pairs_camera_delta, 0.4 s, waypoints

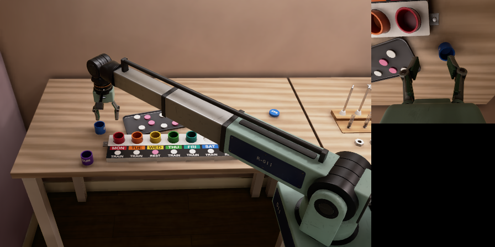R -306 -28 1442, -3 77 64, -100 2 -6, 61. Base. Camera 1842, 3 -77 -64

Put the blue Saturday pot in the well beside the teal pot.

position x=-36 y=+4 z=+10 rotation rx=+0.0 ry=-0.2 rz=+0.3 | base forward=+0 left=+0 turn_left=+0.0
